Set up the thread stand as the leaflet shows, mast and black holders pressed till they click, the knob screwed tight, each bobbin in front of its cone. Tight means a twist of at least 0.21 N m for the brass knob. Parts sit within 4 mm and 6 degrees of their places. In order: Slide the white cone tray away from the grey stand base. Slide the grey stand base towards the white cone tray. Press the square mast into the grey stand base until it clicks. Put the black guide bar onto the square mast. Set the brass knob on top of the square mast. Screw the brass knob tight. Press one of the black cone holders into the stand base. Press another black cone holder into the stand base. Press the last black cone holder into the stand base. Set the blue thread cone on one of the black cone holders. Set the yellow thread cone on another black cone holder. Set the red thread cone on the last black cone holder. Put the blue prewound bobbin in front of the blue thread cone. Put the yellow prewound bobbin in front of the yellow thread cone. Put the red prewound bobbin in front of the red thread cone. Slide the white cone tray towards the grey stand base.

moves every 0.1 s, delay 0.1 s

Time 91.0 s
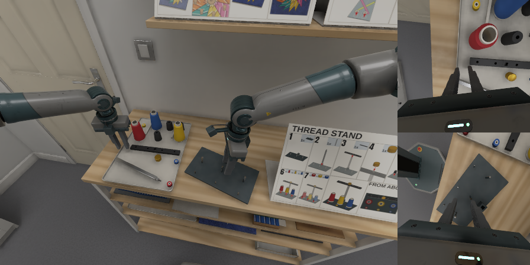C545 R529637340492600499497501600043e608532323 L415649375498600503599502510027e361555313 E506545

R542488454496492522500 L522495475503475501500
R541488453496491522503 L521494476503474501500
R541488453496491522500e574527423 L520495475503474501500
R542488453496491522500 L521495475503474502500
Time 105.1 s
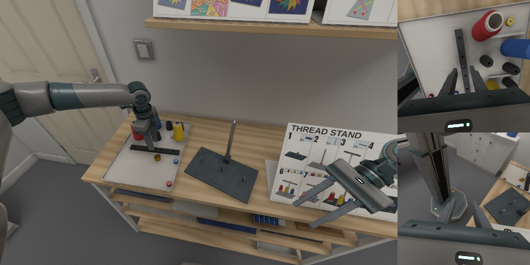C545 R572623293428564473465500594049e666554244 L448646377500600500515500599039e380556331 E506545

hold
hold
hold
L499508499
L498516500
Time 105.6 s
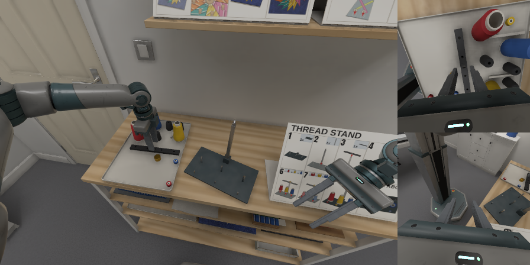C545 R572623293428564473465500594049e666554244 L448647377500600500515500599039e380557331 E506545

L498522500
L498523500
L499518500500500500500
L499513499
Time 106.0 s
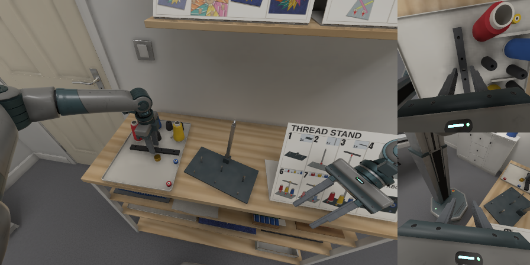C545 R572623293428564473465500594049e666554244 L448652377500600500515500599039e381560331 E506545

L499507499
hold
hold
L500499499500500500461
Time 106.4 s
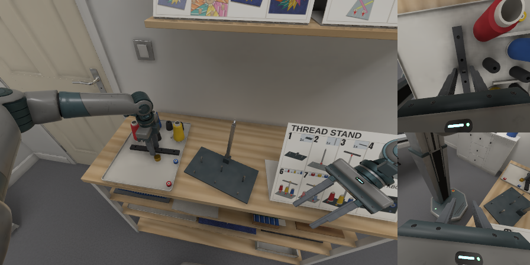C545 R572623293428564473465500594049e666554244 L448656377500600500515500599039e381562331 E506545

L500499499
hold
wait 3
L505486497500501500500e505491504
L513473495500502500500
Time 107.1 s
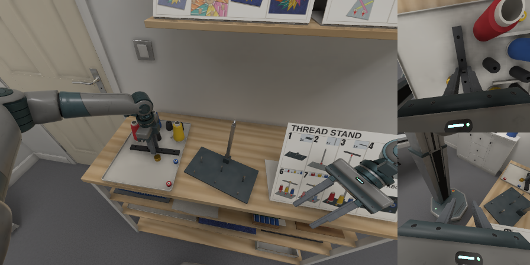C545 R572623293428564473465500594049e666554243 L448656377500600500515500599023e381562331 E506545

L528460492500504500500
L540454488500505500500
L550452485500507500500
L553452484500508500500e532476518
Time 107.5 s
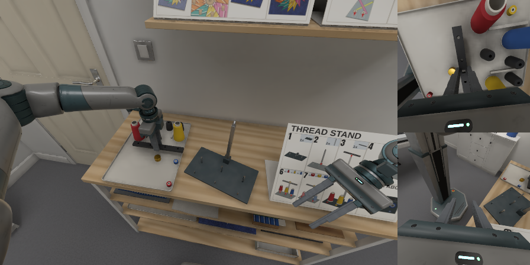C545 R572623293428564473465500594049e666554244 L455647375500600500519500598023e384557333 E506545

L555453483500508500500e537474519
L555453483500508500500
L555453483500508500500
L555453483499508500500
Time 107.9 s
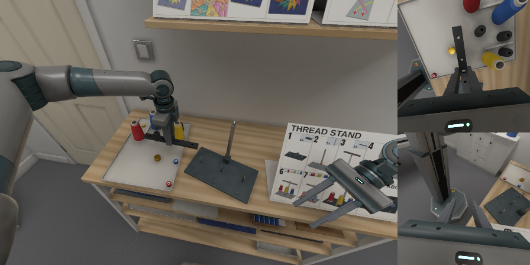C545 R572623293428564473465500593049e666554244 L470633371499600500526500597023e395549339 E506545

L556454483499508500500
L556454483500507500500
L556453483500507499500e548471510
L555453483500507499500
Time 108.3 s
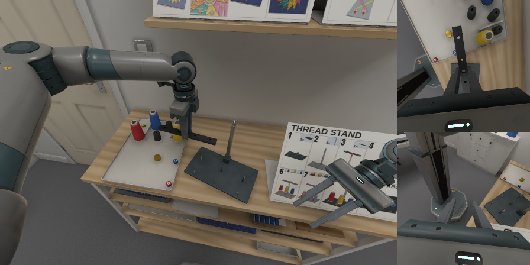C545 R572623292428564473465500593049e666554243 L491616365499600500535501594023e409540344 E506545

L555453483500508499500
L554455483500508500500
L550458484500507500500
L543463486500506500500
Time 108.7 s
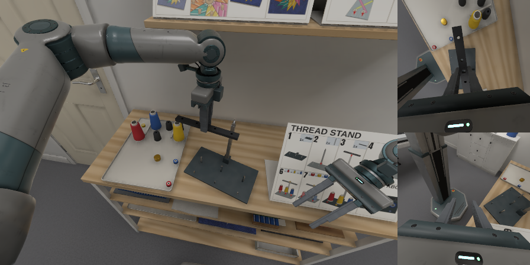C545 R572623293428564473465500593049e666554244 L509602360499600500543500590023e425531346 E506545

L533472489500505499500
L522480492
L512488495
L505494497500501500500
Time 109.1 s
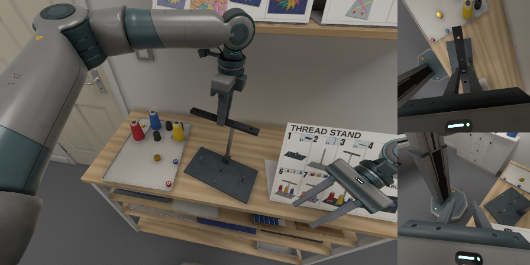C545 R571623293428564473465500594049e665554244 L521592357499600500548500588023e436526346 E506545

hold
hold
hold
hold
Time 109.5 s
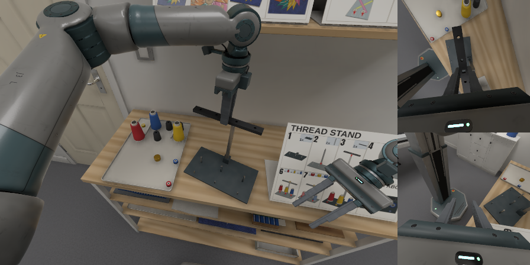C545 R571623293428564473465500593049e665554244 L522591356499600500549501587023e438525346 E506545

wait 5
L505499503
L512499507
L518499510
L520499511501500500500
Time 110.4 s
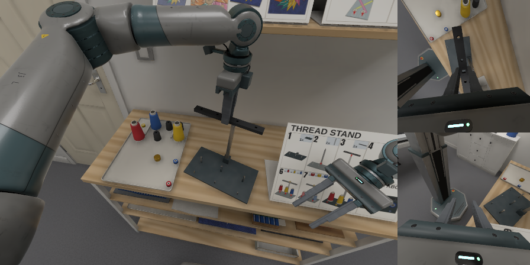C545 R572623293428564473465500594049e666554244 L524591357499600500549501587023e440525346 E506545

L517499509
L512500506
L506504503
L502510501
